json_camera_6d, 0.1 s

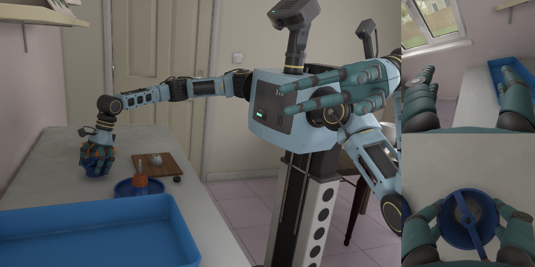R -370 114 1025, -26 96 4, -79 -24 56, 76, tips 19 -45 131, 19 48 131, -19 45 131, -19 -46 131. L 172 -52 423, -89 29 -36, -39 -6 92, 112, tips 19 66 131, 19 -66 131, -19 -66 131, -19 66 131. Base. Camera 495, 7 -95 -31
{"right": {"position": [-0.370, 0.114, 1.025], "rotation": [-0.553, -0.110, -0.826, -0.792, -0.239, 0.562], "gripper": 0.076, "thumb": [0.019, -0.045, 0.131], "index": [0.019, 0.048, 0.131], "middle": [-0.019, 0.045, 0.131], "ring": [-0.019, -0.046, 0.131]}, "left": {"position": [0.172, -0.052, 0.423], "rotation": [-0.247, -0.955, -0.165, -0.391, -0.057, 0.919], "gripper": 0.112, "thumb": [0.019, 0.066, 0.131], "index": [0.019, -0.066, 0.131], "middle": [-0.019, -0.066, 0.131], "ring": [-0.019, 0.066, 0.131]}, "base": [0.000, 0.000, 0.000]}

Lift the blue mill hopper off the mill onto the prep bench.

{"right": {"position": [-0.370, 0.127, 1.029], "rotation": [-0.551, -0.111, -0.827, -0.793, -0.241, 0.560], "gripper": 0.062, "thumb": [0.018, -0.022, 0.129], "index": [0.020, 0.010, 0.126], "middle": [-0.018, 0.011, 0.127], "ring": [-0.018, -0.013, 0.128]}, "left": {"position": [0.172, -0.053, 0.423], "rotation": [-0.247, -0.955, -0.165, -0.391, -0.057, 0.918], "gripper": 0.112, "thumb": [0.019, 0.066, 0.131], "index": [0.019, -0.066, 0.131], "middle": [-0.019, -0.066, 0.131], "ring": [-0.019, 0.066, 0.131]}, "base": [0.000, 0.000, 0.000]}
